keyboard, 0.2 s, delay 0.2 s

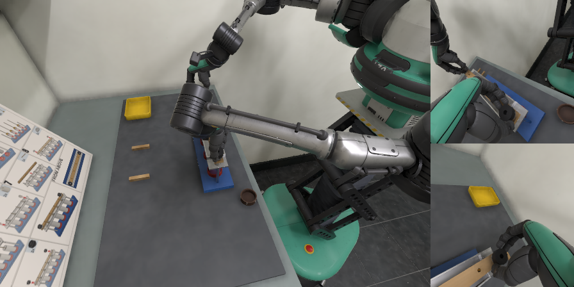R -55 391 631, 0 100 0, -73 0 68, 28, tips 14 26 124, 23 69 125, 6 69 125, -11 43 56, -22 41 51. L 2 390 360, 0 100 -1, -23 -1 -97, 29, tips 17 -24 124, 24 -69 125, 6 -68 125, -10 -43 56, -22 -42 51. Base. Camera 551, 0 71 70, 100 0 0

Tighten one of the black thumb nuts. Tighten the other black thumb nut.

R> q21 z9 thumb 1 0 0 ring 0 1 2 little 0 0 2 L> q21 z8 index 0 -1 0 ring 0 2 4 little 0 0 2
